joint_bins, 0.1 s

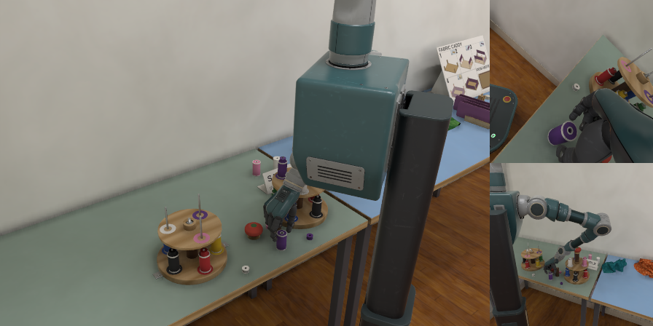R joints 2 76 -65 118 59 -14 -30, 228 -199 55, -1 0 -100, 38 92 0, 27, tips 15 17 124, 15 76 125, 6 43 74, -10 40 66, -21 40 59. Torso joints 869. Base. Camera -110 793 885, 36 -79 -50, -91 -41 -1

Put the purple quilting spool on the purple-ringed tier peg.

128 128 128 128 128 128 128 73 128 128 128 128 128 128 128 128 128 128 128 128 128 128 128 128 128 128 128
